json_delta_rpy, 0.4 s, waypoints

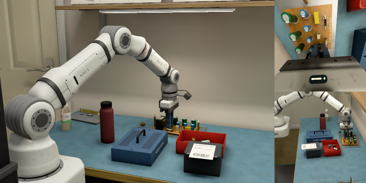R 703 -229 33, 1 0 -100, -100 9 -1, 15. Base. Camera -681 -627 546, 90 36 -24, 37 -93 -2

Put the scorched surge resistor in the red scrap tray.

{"arm": {"position": {"x": 0.2, "y": 0.0, "z": -0.4}, "grip": 0.00}}
